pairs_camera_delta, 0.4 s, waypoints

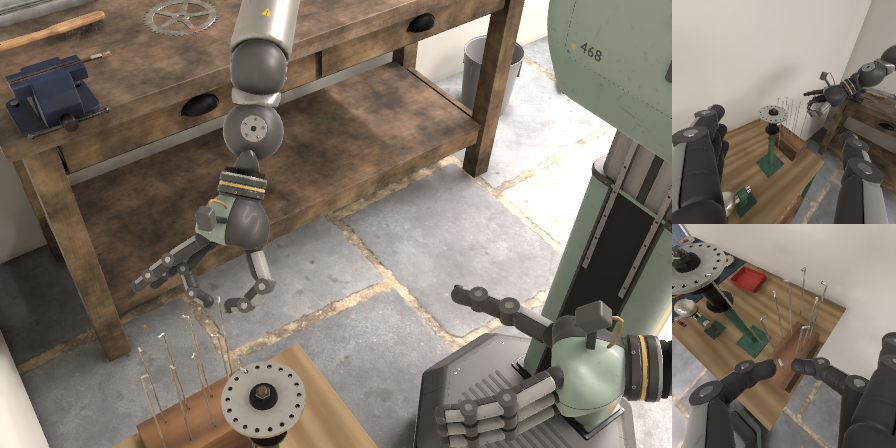R -152 110 881, -20 98 2, -96 -20 19, 15, tips 0 -17 129, 23 102 129, 0 15 131, -23 102 129. L 122 130 667, -96 -1 28, 19 -72 66, 126, tips 0 76 145, 23 -74 147, 0 -74 147, -23 -74 147. Base. Camera 1761, 1 -70 -72

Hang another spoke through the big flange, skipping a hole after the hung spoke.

R: position x=+1 y=+1 z=+1 grip=-13 thumb thumb_x=+0 thumb_y=+5 thumb_z=-1 index index_x=+0 index_y=+0 index_z=+0 middle middle_x=+0 middle_y=-8 middle_z=-1 ring ring_x=+0 ring_y=+0 ring_z=+0 | L: position x=+0 y=+0 z=+0 | base forward=+0 left=+0 turn_left=+0.0
